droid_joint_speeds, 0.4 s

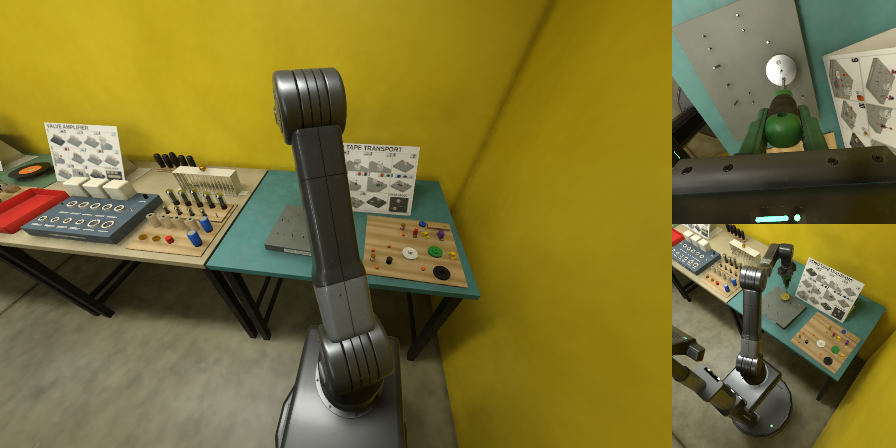R joints -26 41 59 0 80 -49, 620 199 1080, 0 0 -100, 97 -26 0, 31. Torso joints 481. Base. Head 8 43. Camera -87 13 1527, 72 10 -69, 14 -99 0

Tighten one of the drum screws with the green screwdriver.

[0.00, 0.00, 0.00, 0.01, 0.00, 2.00, 0.80, 0.000, 0.000, 0.000, 0.000, 0.00, 0.00]
